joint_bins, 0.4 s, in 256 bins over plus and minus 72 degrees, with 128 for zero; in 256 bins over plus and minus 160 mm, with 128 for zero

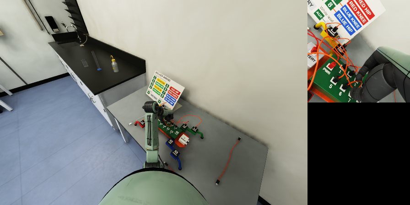R joints -2 19 115 -36 -109 23, 589 -93 146, -14 -14 -98, 70 -71 0, 10, tips 20 35 149, 21 77 150, 7 52 90, -13 49 79. Torso joints 623. Base. Head 0 44. Camera 113 0 807, 72 0 -69, 0 -100 0

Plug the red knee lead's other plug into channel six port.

128 125 123 129 134 132 23 128 128 128 128 128 128 128 128 128 128 128 128 128 128 128 128 128 128
